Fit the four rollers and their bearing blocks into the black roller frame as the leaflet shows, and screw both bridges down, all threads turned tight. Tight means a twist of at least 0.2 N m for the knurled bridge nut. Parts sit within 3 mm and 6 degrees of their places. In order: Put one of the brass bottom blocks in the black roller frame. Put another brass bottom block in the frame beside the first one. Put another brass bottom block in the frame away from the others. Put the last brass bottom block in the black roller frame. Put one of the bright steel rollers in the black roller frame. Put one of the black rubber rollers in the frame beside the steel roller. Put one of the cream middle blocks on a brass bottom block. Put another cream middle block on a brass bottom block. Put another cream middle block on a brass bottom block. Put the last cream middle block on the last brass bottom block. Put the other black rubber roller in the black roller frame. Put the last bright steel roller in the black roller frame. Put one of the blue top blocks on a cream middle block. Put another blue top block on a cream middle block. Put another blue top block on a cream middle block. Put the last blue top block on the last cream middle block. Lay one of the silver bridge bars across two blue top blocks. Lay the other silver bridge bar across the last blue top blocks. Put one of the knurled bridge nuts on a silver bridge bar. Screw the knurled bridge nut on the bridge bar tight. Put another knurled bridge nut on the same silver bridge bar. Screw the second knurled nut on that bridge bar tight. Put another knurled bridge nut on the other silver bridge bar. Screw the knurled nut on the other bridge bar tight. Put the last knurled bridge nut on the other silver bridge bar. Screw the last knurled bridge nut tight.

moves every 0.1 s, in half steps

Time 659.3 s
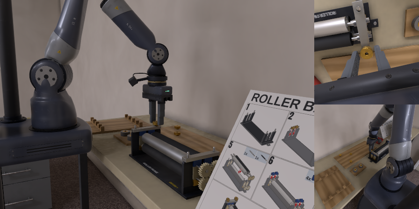C510 R499558487500600500441500580034e449432483

R500500500502392501500
R498500499502394501500
R499500498500394500500
R498498499500392500500
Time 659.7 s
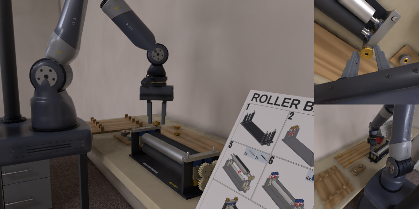C510 R499558486500600500400500502034e449432483

R500498500502392501500
R500500500502394501500
R500500500500392500500
R498500499500394500500
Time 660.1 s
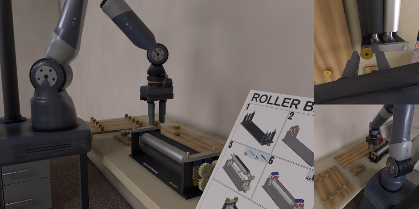C510 R499558487500600500431500428034e449432483

R498500499500394500500
R501498498500394500500
R500498500500394500500
R500500500500394500500
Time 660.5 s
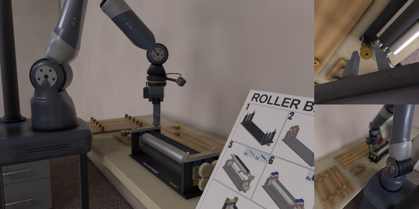C510 R499558486500600500505500400034e448432483

R500500500500392500500
R500500500499392502500
R498498499499394502500
R498500499502392501500
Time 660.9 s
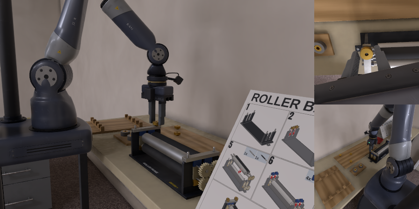C510 R499558487500600499576500435034e449432483

R499500498502394501500
R501500498500392500500
R500498500500392500500
R500498500500392500500
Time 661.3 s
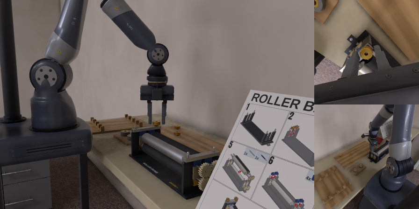C510 R499558486500600500599500511034e449432483

R500500500500394500500
R498500499500392500500
R498500499502394501500
R500498500502394501500
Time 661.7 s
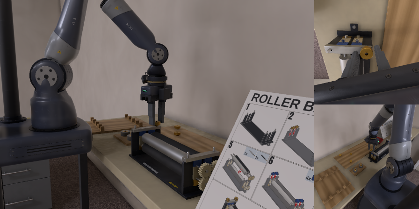C510 R499558487500600500560500580034e449432483

R500500500500400500500
R498500499500438500500
hold
R501498498500498500500
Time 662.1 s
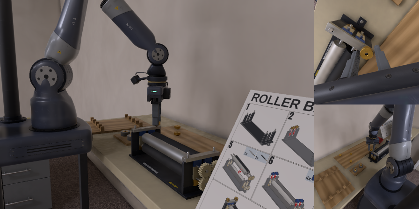C510 R499558487500600500516500599034e449432483

hold
R500500500500504500482
R498502499500516500500
R498502499500534500500
